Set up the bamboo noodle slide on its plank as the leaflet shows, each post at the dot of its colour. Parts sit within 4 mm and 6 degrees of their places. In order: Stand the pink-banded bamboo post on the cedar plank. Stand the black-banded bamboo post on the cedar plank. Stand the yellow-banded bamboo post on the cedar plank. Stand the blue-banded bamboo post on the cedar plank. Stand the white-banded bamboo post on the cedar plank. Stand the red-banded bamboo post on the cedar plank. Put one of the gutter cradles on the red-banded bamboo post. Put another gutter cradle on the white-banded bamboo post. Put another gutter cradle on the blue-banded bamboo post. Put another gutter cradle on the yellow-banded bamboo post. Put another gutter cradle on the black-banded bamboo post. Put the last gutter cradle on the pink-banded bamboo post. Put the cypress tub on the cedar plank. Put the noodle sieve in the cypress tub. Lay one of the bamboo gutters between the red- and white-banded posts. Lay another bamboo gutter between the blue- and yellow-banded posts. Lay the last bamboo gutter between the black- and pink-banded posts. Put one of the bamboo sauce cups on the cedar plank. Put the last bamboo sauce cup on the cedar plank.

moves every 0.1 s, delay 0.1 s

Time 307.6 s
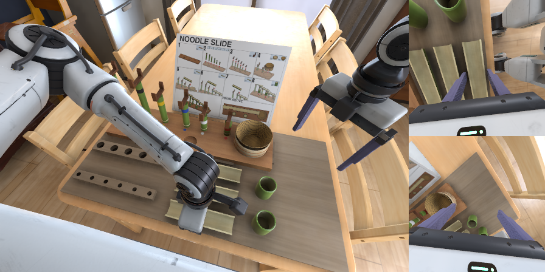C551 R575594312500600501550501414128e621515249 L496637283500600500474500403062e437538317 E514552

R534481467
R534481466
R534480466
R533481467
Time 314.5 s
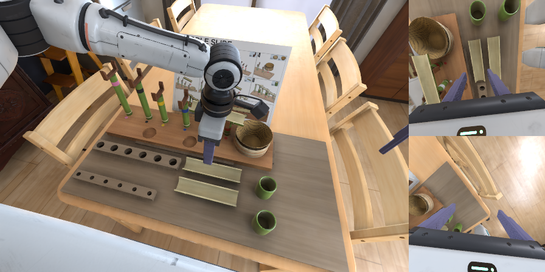C551 R601579286500600500550500413128e632519218 L503612315496600502474501403062e433521316 E514552

L494527459498500497500
L496529468498500498500
L498524482499500499500
L500517494
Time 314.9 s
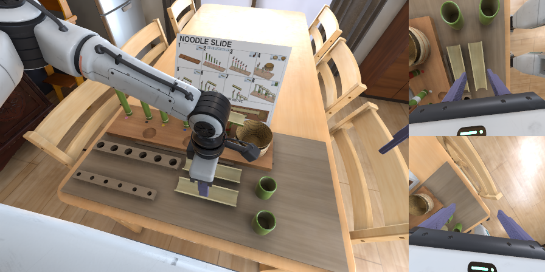C551 R601579286500600500550500414128e632519218 L501623301500600501475501403062e433528317 E514552

L500509499
L500503500
hold
hold
L500506501
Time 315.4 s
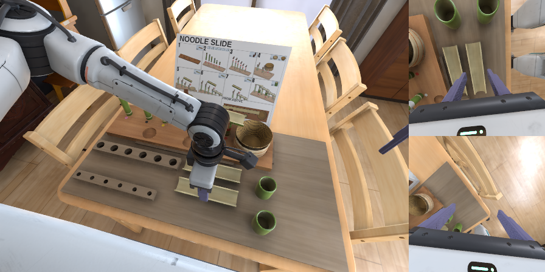C551 R601579286500600500550500414128e632519218 L501626301500600501475501403062e434529317 E514552

L500512501
L500519500499500500500
L499522500
L499519500
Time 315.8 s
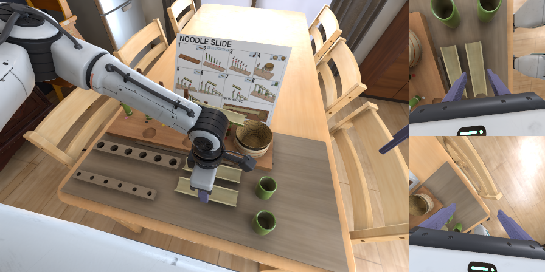C551 R601579286500600500550500414128e632519218 L501632301500600500475500403062e435534317 E514552

L500513500
L500507500
hold
L500500500
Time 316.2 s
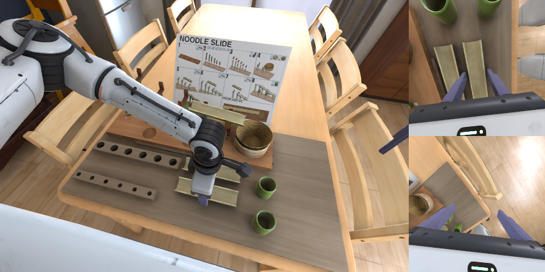C551 R601579286500600500550500414128e632519218 L501637301500600500474500403062e435537317 E514552

hold
L500500500500500500460
L500500500500500500460
L500500500500500500460
L500500500500500500460
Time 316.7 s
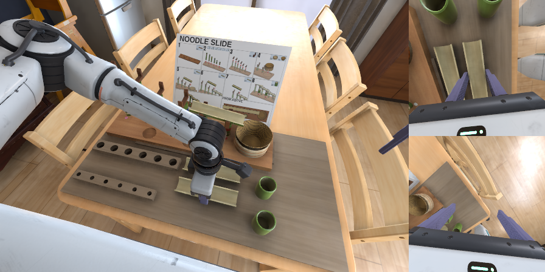C551 R601579286500600500550500414128e632519218 L501637301500600500475500403046e435537317 E514552

L500499500500500500490
L500494500500500500490
L499487502500500500490
L494475509
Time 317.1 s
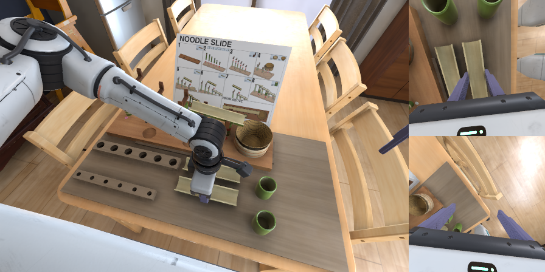C551 R601579286500600500550500414128e632519218 L500634301500600500475500403046e434535317 E514552

L487465517501500502500e483474498
L483461525e479473496
L481462531500501503500e478475494
L480464536500500503500
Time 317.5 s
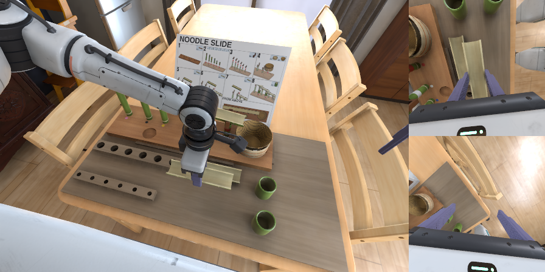C551 R601579286500600500550500414128e632519218 L494618312497600501474500403046e425524315 E514552

L481466538501500503500
L481467539501500503500
L481470541
L482472543501500502500
